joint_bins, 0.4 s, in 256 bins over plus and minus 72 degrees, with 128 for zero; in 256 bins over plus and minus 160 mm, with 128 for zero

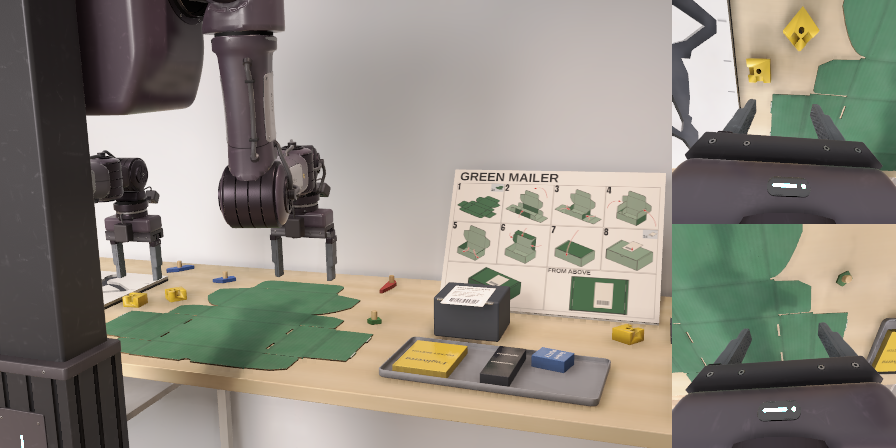R joints -1 0 -14 94 -3 -91 17, 442 -127 110, 3 0 -100, 0 -100 0, 97. L joints -5 -1 6 94 -6 -87 0, 434 249 85, 4 -1 -100, 0 -100 1, 79. Torso joints 899. Base. Camera -894 -745 492, 91 37 -19, 37 -93 -3

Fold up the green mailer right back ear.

132 121 153 106 119 144 113 83 138 122 123 106 129 137 131 84 128 128 128 128
